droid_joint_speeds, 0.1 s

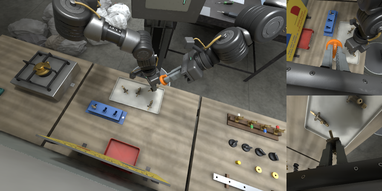R joints 95 14 -114 114 -52 -16 68, 463 -30 919, 16 28 -95, -87 -41 -27, 10. L joints 122 20 -125 103 -18 21 -102, 540 -3 1141, 5 -65 -76, -93 24 -27, 10. Torso joints 778. Base. Camera 822 -107 1562, -43 3 -90, -5 100 5

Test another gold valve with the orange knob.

[0.05, 0.46, -0.07, 0.08, 0.40, 0.06, -2.22, 1.00, 0.00, 0.01, 0.00, 0.01, 0.00, 0.00, -0.01, 1.00, 0.000, 0.000, 0.000, 0.00]
